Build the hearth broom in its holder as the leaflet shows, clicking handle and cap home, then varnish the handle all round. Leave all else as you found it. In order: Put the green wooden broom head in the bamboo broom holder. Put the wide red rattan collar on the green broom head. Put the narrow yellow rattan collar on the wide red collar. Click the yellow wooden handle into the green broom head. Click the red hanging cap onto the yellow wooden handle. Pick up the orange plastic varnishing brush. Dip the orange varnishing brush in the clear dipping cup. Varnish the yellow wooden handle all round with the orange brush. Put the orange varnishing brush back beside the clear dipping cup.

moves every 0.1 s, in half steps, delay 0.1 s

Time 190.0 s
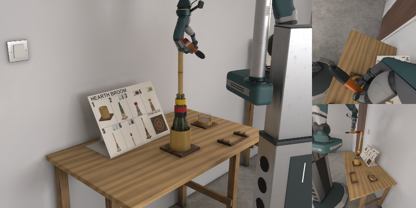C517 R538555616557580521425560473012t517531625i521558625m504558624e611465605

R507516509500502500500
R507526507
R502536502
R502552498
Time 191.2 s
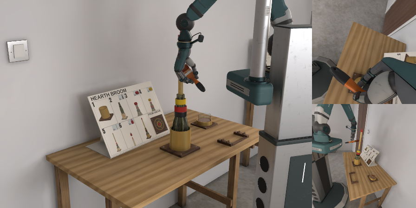C517 R539589616557580520425561473011t516531624i521558625m504557624e596469607

R502576498
R501576496
R501572496
R502560498
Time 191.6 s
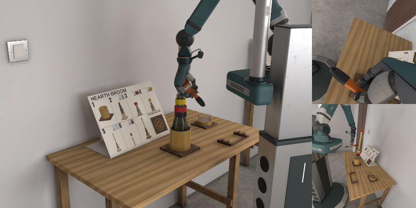C517 R539604615557580520425560473011t516531624i521558625m504557624e585474608

R502544498
R502528498
R502514498
R504496487t498517495
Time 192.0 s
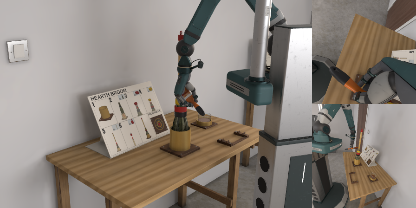C517 R540613614557580520425560473011t516531624i521558625m504558624e577479609

R507482475
R510472467
R514470466500496500500
R531466474500490500500
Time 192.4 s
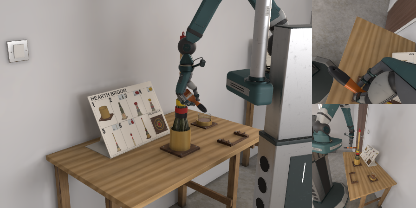C517 R541609609557580520425560473012t514531625i521557625m504558624e580477607

R551462486500484502500
R570458515500478502500
R580458546500474498500
R569456580499470494500
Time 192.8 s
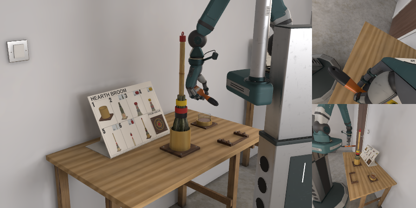C517 R552601609552581528428559464012t514531625i521557625m504558624e592471605

R549454603497464490500
R530448613494458487500t501518494
R518440611492450487500
R512430593491444491500
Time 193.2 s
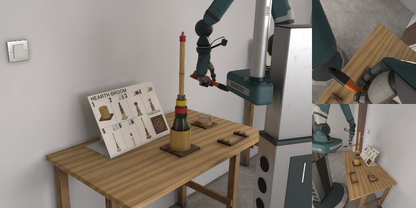C517 R562590634547578541447562442012t515531625i521557625m504558624e606466610

R511420571491438495500
R515410542494438501500
R518408518497440506500
R518412498499446508500
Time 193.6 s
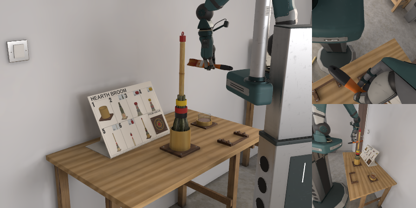C517 R564575645530580552473559424012t515531625i521557625m504558624e615465608

R517420488501452508500
R508434485503460508500
R500446486503466508500
R491462489502474504500
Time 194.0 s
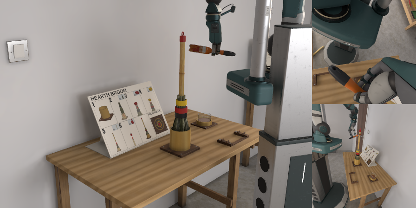C517 R566559643504580560497560420012t515531625i521557625m504558624e634465598

R483476494500482502500
R486490498
hold
R500500500
